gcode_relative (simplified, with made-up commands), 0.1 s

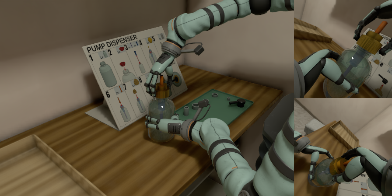R 485 49 173, 0 -1 -100, 22 97 -1, 53, tips 12 6 105, 20 72 106, 5 72 106. L 479 59 79, 79 -56 -24, -58 -81 0, 81, tips 13 14 101, 18 -82 106, 4 -81 106. Base. Camera 44 629 513, 58 -68 -45, -76 -64 -2

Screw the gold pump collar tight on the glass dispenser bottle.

T1 G91 G1 X-0.5 Y0.1 Z-0.4 A0.1 B0.1 C12.0 S52.8
T2 G91 G1 X0.0 Y0.0 Z0.0 A0.0 B0.0 C0.0 S68.2
